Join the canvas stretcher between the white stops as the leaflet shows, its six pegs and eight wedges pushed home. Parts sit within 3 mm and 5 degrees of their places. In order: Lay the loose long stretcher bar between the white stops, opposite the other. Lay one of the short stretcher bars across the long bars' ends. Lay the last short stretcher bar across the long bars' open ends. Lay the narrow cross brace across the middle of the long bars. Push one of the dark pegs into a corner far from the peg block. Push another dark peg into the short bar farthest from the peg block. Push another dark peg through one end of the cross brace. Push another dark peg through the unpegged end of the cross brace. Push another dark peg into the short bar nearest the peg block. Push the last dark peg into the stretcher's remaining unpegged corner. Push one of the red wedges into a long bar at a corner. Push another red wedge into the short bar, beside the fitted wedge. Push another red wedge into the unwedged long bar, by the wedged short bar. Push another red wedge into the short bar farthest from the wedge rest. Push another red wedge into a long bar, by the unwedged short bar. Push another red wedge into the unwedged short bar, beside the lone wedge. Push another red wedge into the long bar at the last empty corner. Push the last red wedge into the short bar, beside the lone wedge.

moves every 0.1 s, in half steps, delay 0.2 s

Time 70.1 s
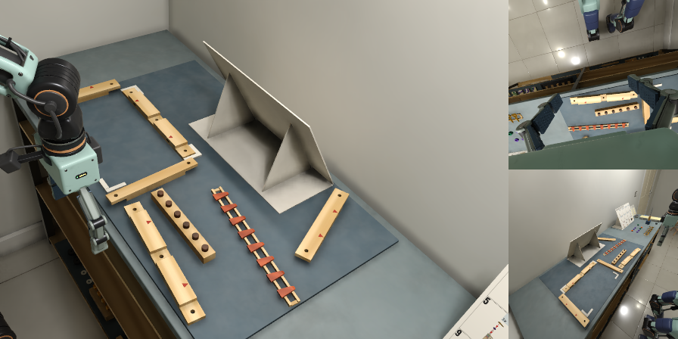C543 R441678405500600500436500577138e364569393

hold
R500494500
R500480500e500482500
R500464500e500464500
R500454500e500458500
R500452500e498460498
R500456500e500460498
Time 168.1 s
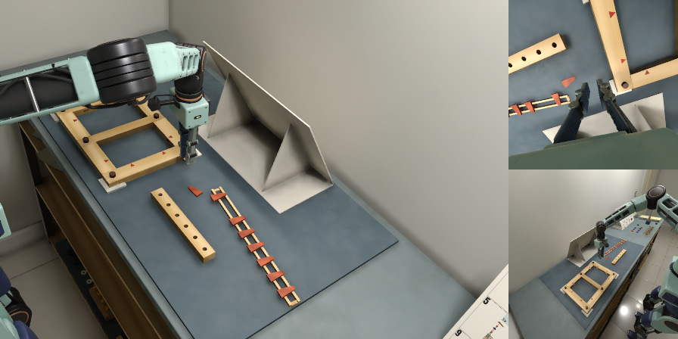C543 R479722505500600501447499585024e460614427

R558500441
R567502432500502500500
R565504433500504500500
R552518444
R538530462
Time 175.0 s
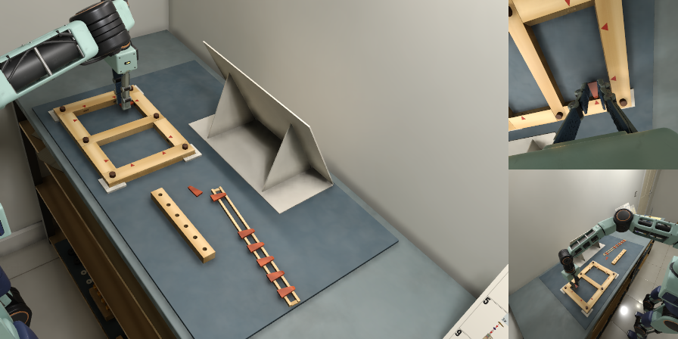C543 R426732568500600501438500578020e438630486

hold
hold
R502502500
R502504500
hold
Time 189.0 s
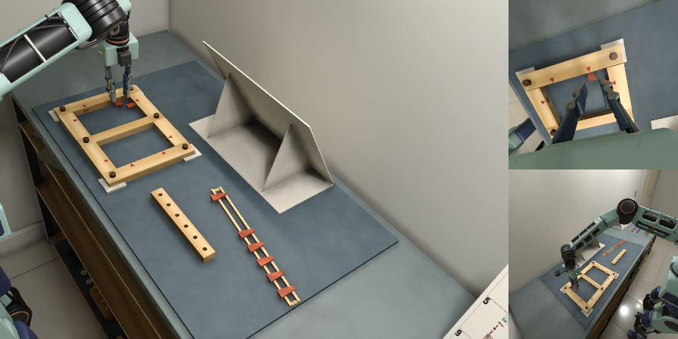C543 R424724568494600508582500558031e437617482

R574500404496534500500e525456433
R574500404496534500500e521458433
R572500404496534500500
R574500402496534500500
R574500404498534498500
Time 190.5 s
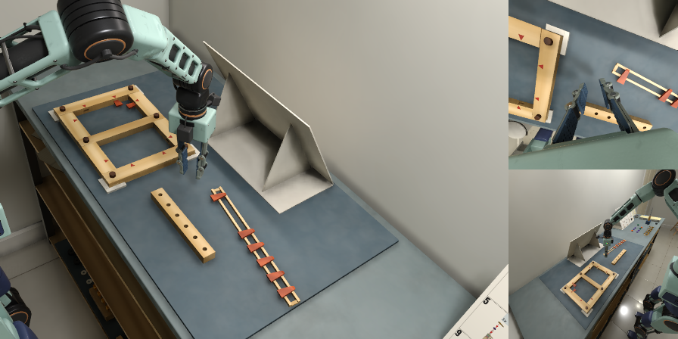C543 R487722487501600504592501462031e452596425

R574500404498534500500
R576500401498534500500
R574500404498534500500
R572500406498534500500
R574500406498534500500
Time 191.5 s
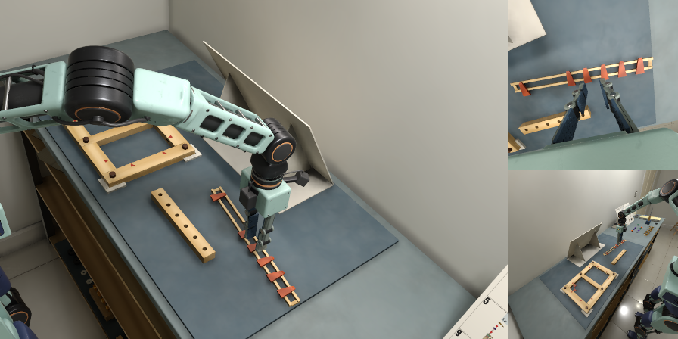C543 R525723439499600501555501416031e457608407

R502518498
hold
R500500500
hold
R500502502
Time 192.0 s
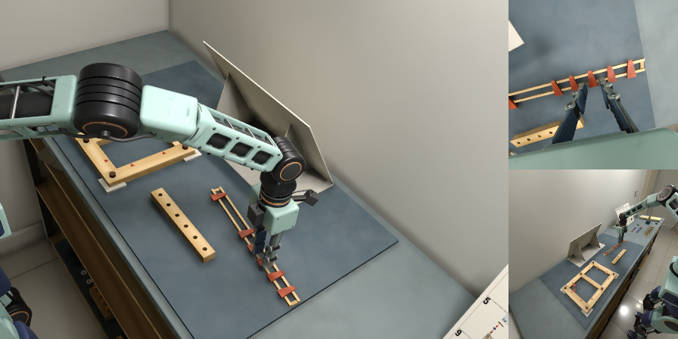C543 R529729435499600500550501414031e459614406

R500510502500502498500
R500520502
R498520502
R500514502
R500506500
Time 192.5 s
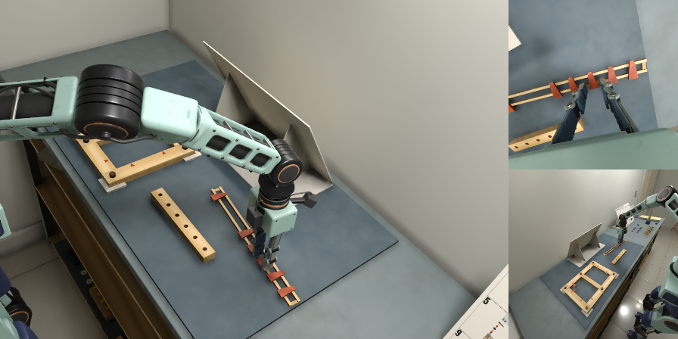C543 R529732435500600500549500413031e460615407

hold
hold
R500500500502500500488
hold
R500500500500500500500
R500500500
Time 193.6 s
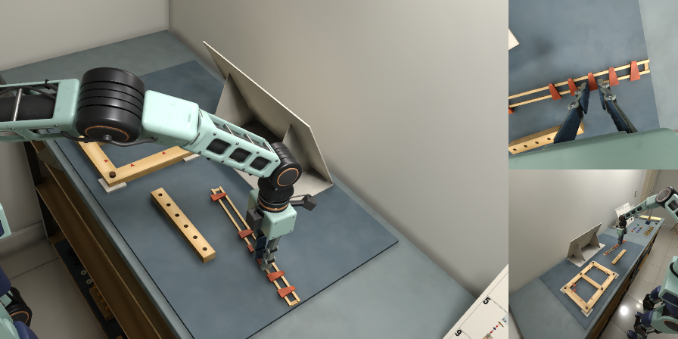C543 R529731435500600501550500413020e459615406

R467454532500474500500
R443470554500456500500
R425490572500442500500
R416502581500434502500
R413502586500432502500
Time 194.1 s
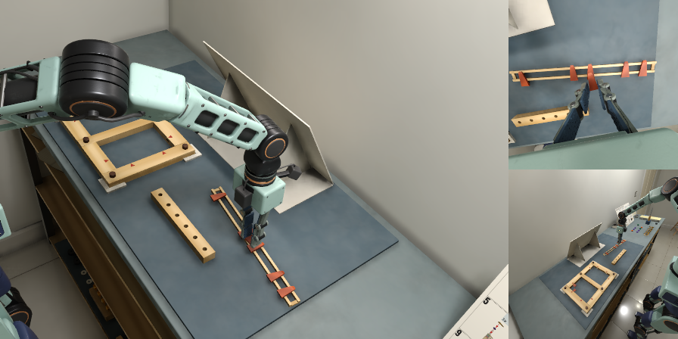C543 R519722444501600501570500429021e455605406

R411500586500432502500
R412500584500432502500
R413500586500432502500
R414500584500434500500
R413500586500432500500
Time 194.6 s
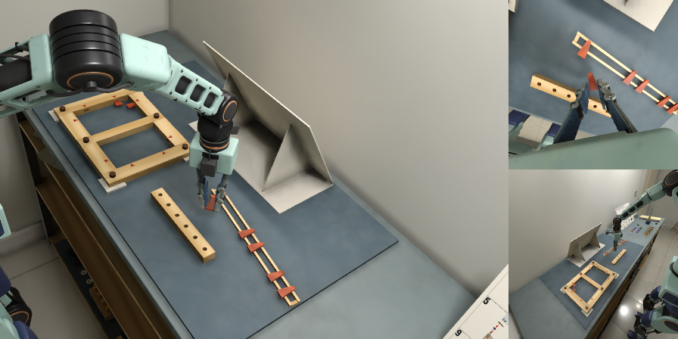C543 R495722467500600500599500486021e452597412

R412500584500432502500
R410500584500432502500
R412500584500434502500
R412500584500434502500
R413502586500432502500
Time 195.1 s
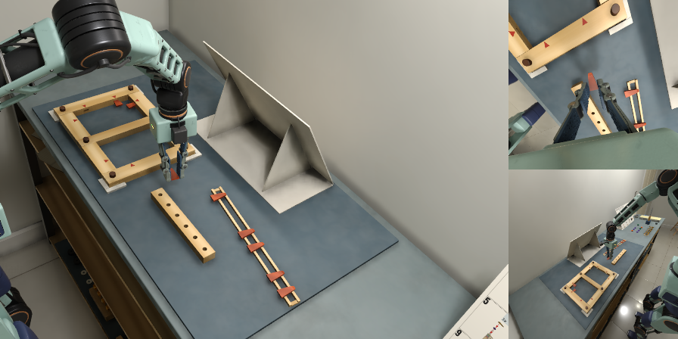C543 R468722493501600500584499555021e451596426

R413500586500432500500
R411500586502432502500
R412500584502434502500
R414500584500432500500
R413500586500432500500
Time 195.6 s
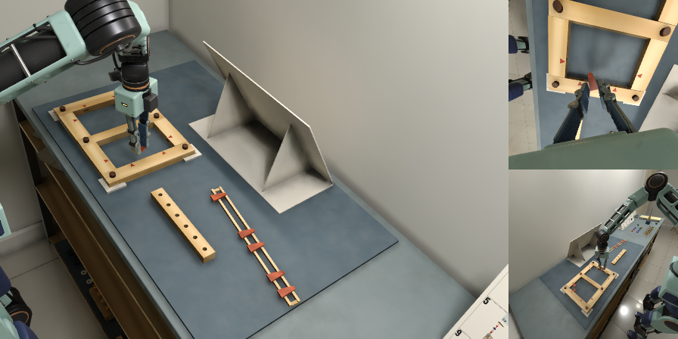C543 R445722513500600501539500592021e452599440

R412500584502434500500
R412500584502434502500
R412500584500432500500
R416502581500436500500
R425506572502442500500
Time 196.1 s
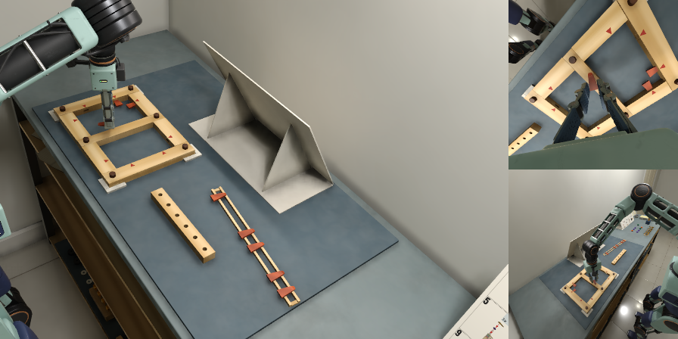C543 R421722536499600500475500597021e448608462

R445524552502458500500
R465542532502474500500
R486546516502488502500
R496536504
R502518498
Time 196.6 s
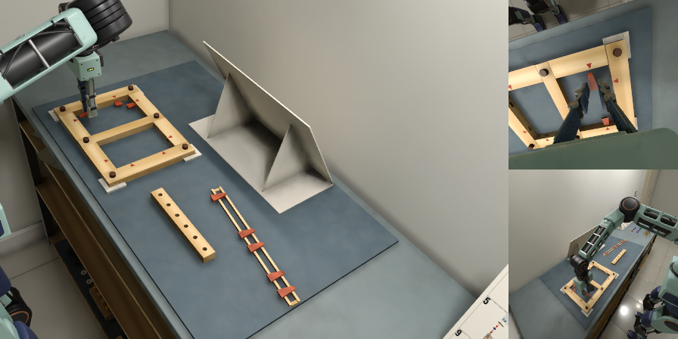C543 R405730551499600500438499578020e440620480

hold
R500500500
hold
hold
R500500500500500498500
R498502500
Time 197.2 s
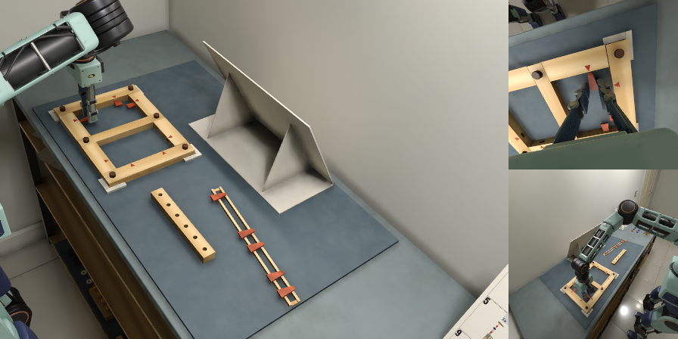C543 R405732551499600501438499578021e440621481

R496502498
R496502496
R495500494
R493500495
hold
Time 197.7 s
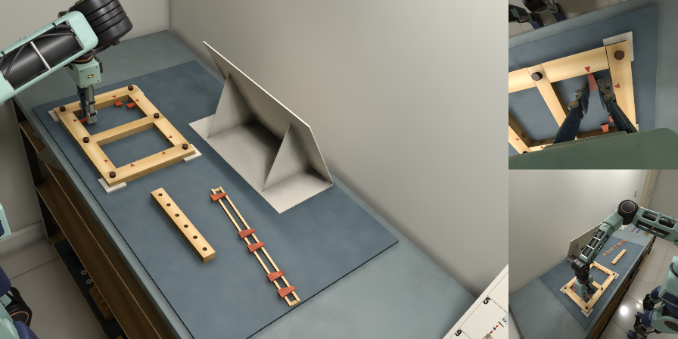C543 R404733551500600501438499578021e440621481

hold
hold
R498500498500498502500
R493500495
R493500493
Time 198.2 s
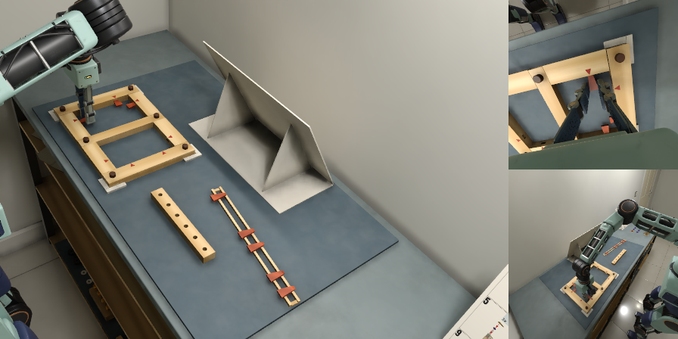C543 R404733550500600501438499578021e440621481

R493500495
R493500495
R493500495498500500500
R496500496
R498500498496500504500
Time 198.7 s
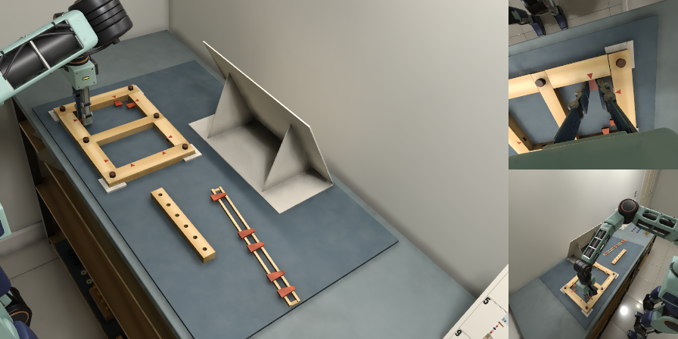C543 R402733548499600501437499578021e440620481

R498502500493500509500
R500502500493500511500
R498502500495500507500
R498502498496500504500
hold
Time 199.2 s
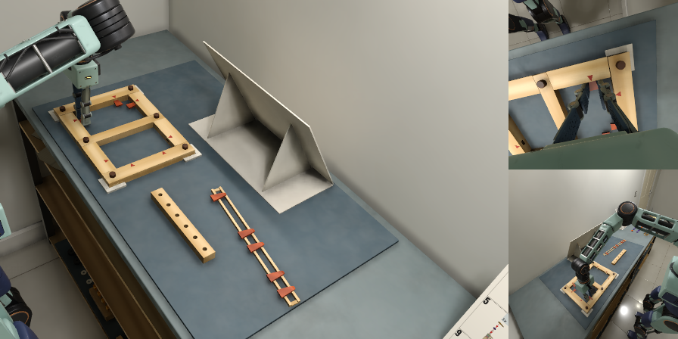C543 R401733548493600496437499578021e441623481

R500500498500500500500
hold
hold
R498500500500500500507
hold
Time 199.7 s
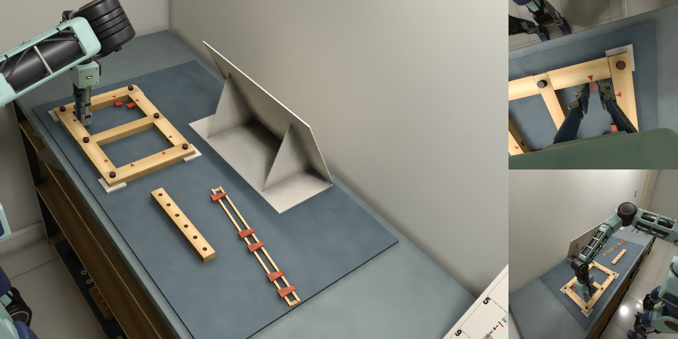C543 R401733548492600495437499578021e441624481

R500500500
hold
hold
hold
hold
hold
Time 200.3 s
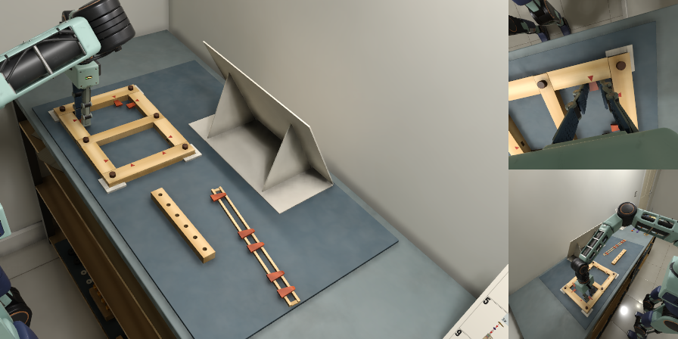C543 R401733548492600495437499578028e441624481

hold
R502500502500500500503
R502496502
R502480502
R504464500500502500500
R515454486500510500500
R529452471500520500500
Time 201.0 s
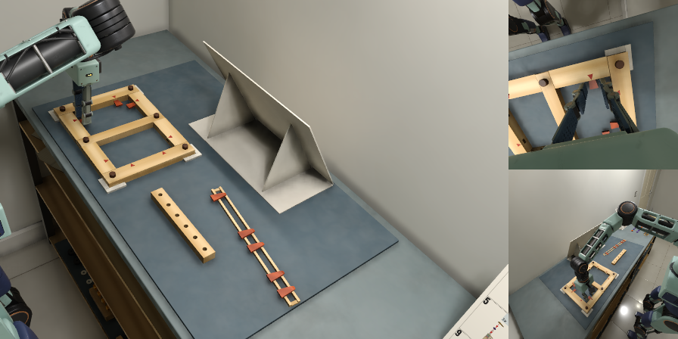C543 R401730548492600495437499578031e441623480

R553468450500538500500
R573488432500552500500
R584500421500558498500
R588502416500562498500
R586500416500562500500
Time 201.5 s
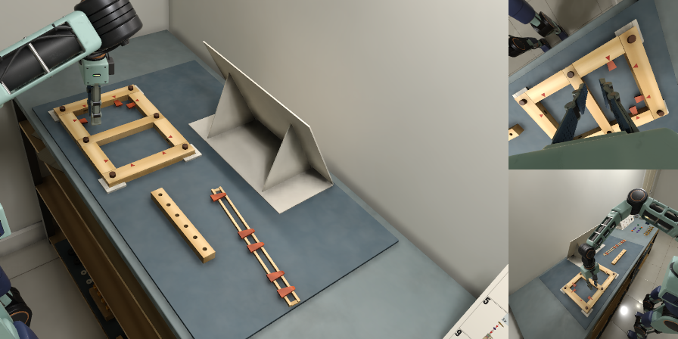C543 R417722534492600499472499596031e449610462

R586500418498562500500
R588500418498562498500
R586500418498562498500
R586500416498562498500
R588500416498562498500
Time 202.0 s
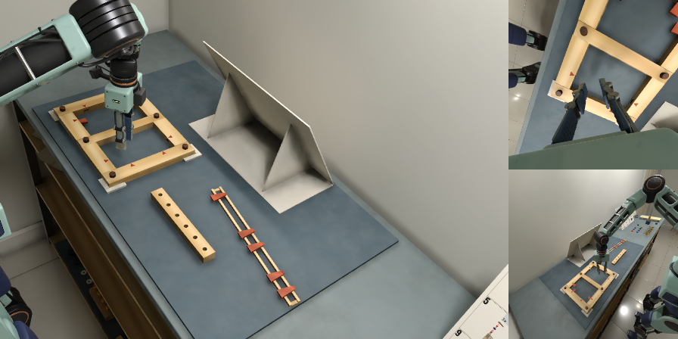C543 R439722513494600503525499597031e452602442

R584500419498562498500
R586500418498562498500
R586500418498562498500
R586500420498560498500
R586500418498562498500
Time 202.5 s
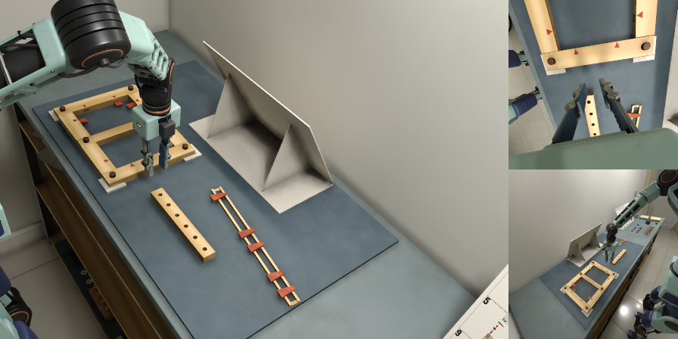C543 R463722491497600505576500565031e451595424

R586500418498562498500
R586500418498562498500
R586500420498562500500
R586500418498562500500
R586500418496560500500
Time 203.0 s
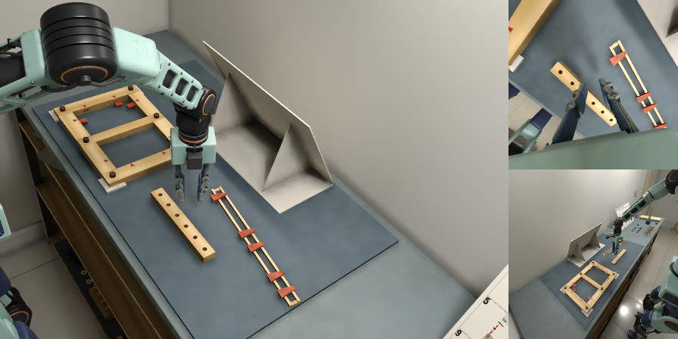C543 R490722466499600504600500505031e450595409

R586500420496560498500
R586500420498562498500
R584500419498562498500
R586500418498562500500
R584502423498560500500
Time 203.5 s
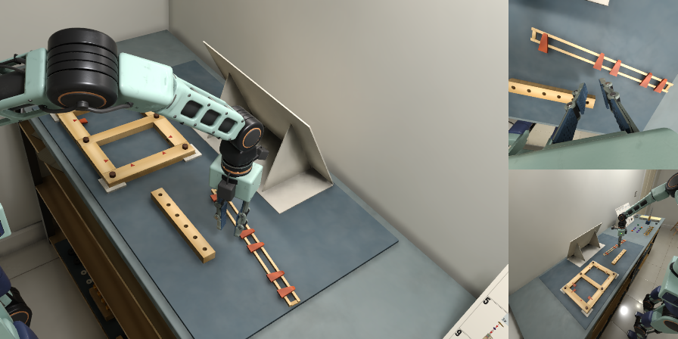C543 R512722446500600502588501453031e452600404

R579504427498556500500
R562514441498544498500
R546528457498532498500
R526534479498518498500
R510532495
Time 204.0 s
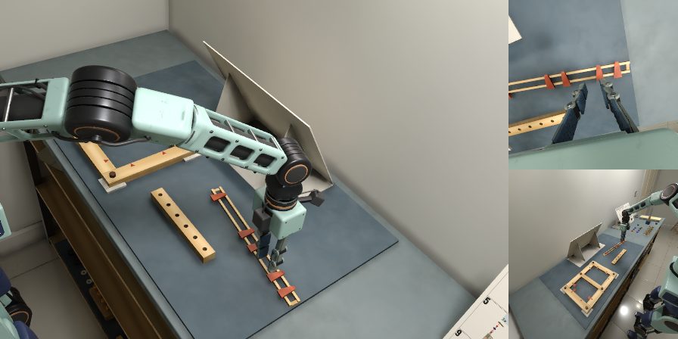C543 R532724427499600501554501416031e457612402

R502518500500500498500
hold
hold
hold
R500506500
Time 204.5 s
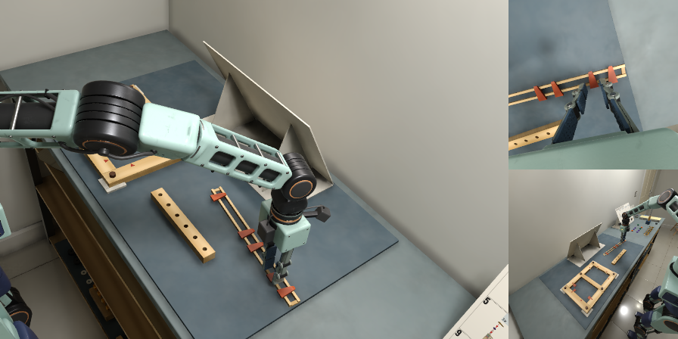C543 R534730425500600501550501413031e460618403

R500512500
R500514500
R500512500
hold
hold
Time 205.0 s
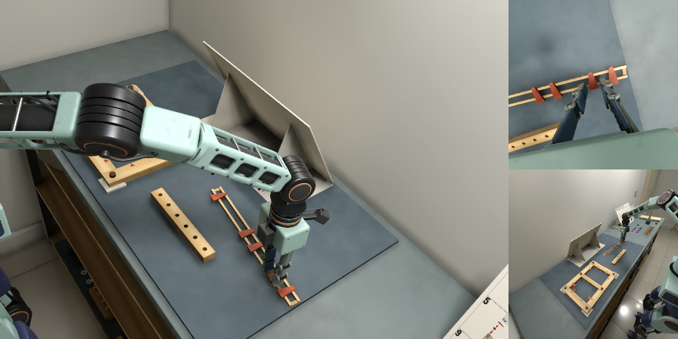C543 R534732425500600501550501413031e460620403

hold
R500500500500500500488
hold
hold
hold
hold
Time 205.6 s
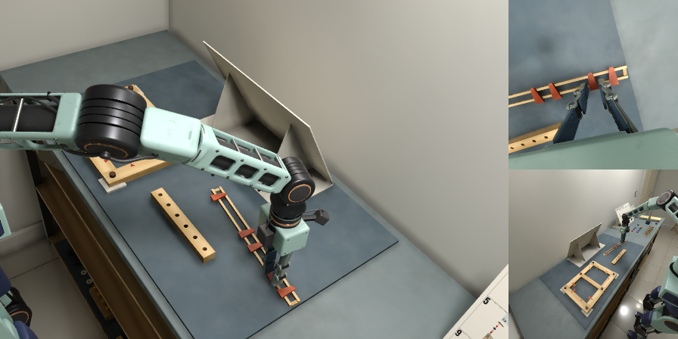C543 R534732425500600501550501413021e460620403

hold
R500482500
R496464502
R486452516500494500500
R469454531500488500500
R447470554498480502500
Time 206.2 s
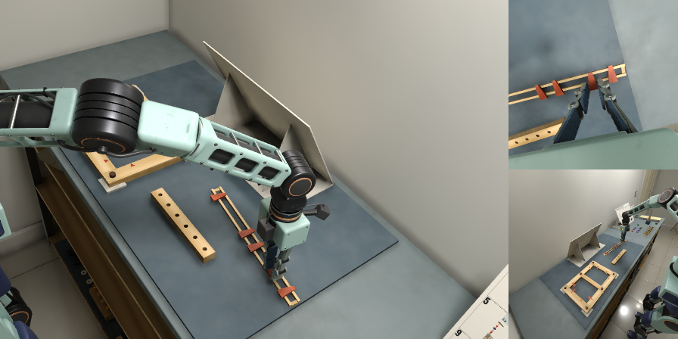C543 R533726427500600501552501414020e459615402

R429488574498472502500
R421500585498468502500e483452532
R417500585498468504500
R417500585498468504500
R416500583498468502500
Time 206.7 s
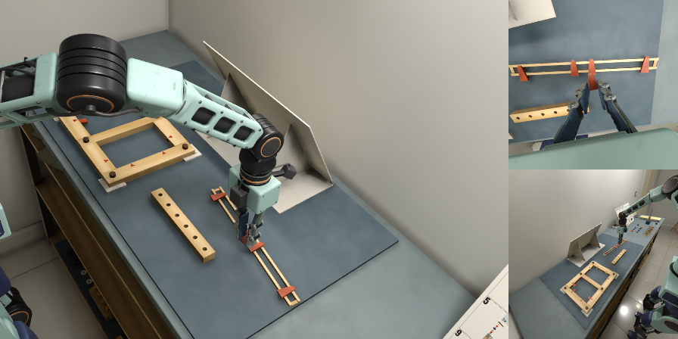C543 R516722444500600499570500428020e454603407

R415500588498468502500
R417500587498468502500
R417502587498468504500
R419500585498468504500
R417500585498468502500
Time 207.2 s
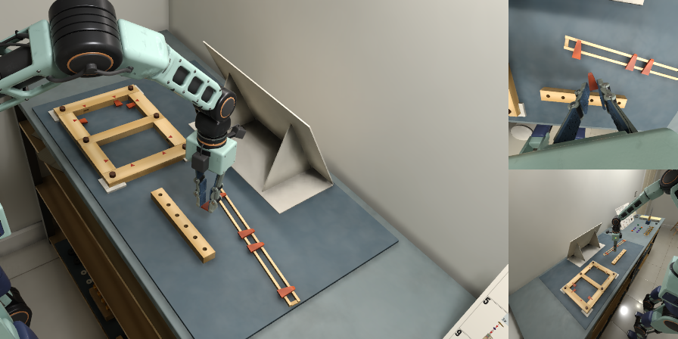C543 R490722470499600496590500456020e450594420

R417500585498468502500
R415500588498466502500
R415500586498466502500
R417500585498468502500
R415500588500468500500
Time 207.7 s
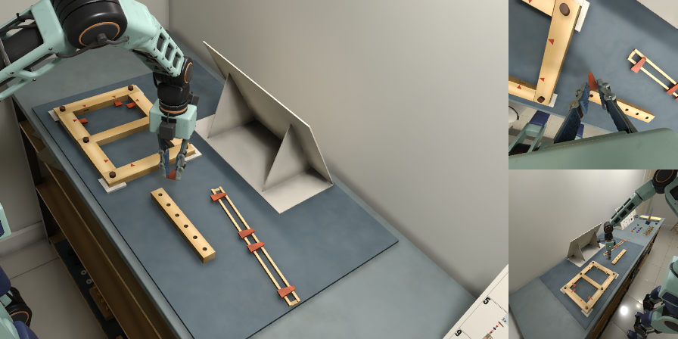C543 R469722491499600494599500483020e448592433

R417500585500470500500
R415498586498468500500
R415500588498468500500
R415500588498468500500
R417500585500466500500
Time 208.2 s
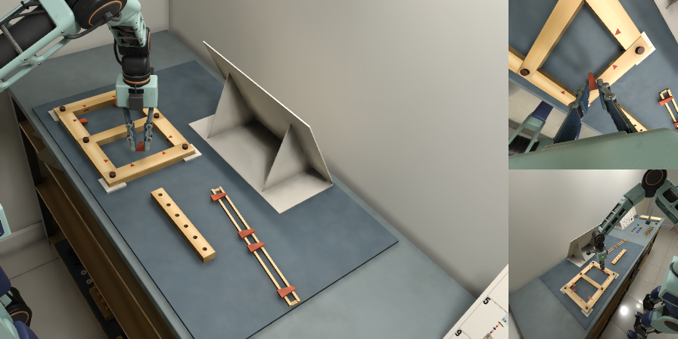C543 R445722514501600492599500514020e444594452

R415500586500466500500
R415500586498468500500
R415500588498468500500
R418500583500470500500
R425504574500472498500
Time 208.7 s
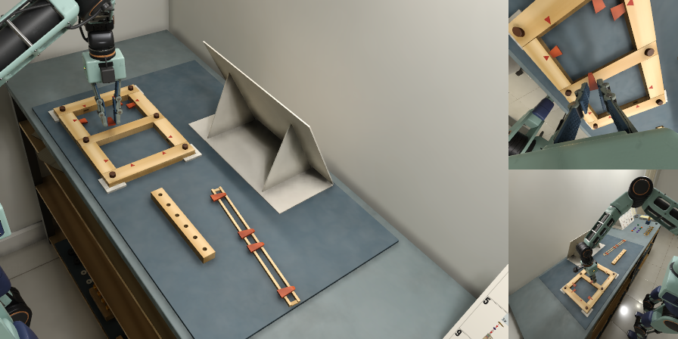C543 R421722538504599490590501544020e437601472

R442520559500478498500
R460538540500484500500
R484540518
R496532504502498500500
R500518500
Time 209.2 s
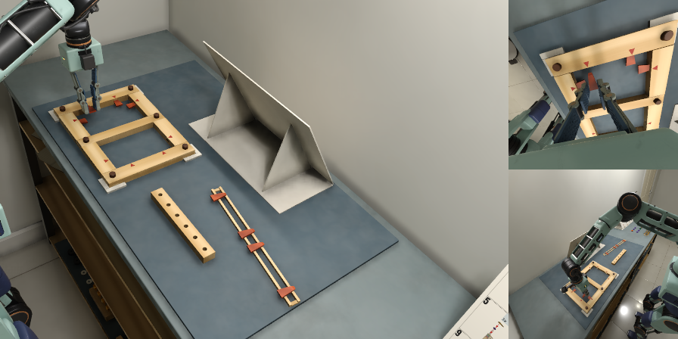C543 R405728554506599490579501562020e426611489

hold
hold
hold
hold
R498504500
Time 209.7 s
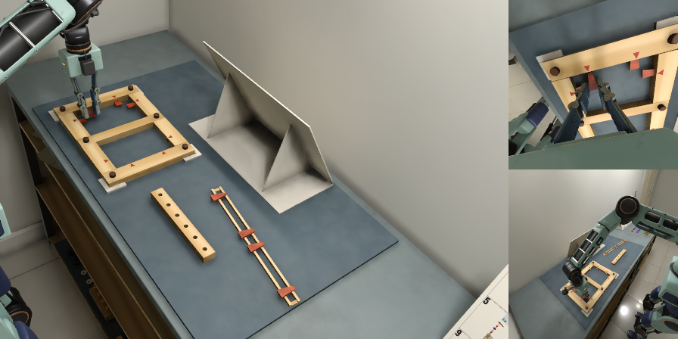C543 R405731554507599491579501562020e426614491

R496506500
R496504502
R497502506
R495500507
R494500505
R496500502
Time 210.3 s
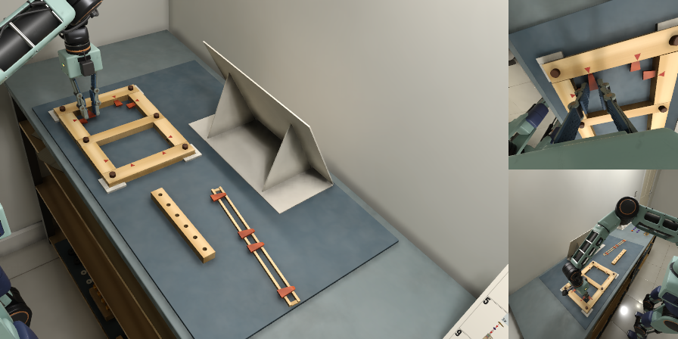C543 R404732555507599491579501562020e425615491

hold
hold
R498502504502498502500
R497502506
R495502507502500502500
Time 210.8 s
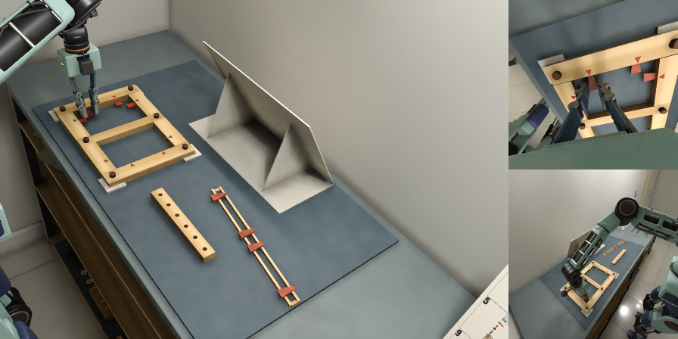C543 R404732555506599491579501562020e425615492

R495502507502500502500
R495502507502500502500
R497502506504500504500
R498502502511500509500
R502504498517500512500
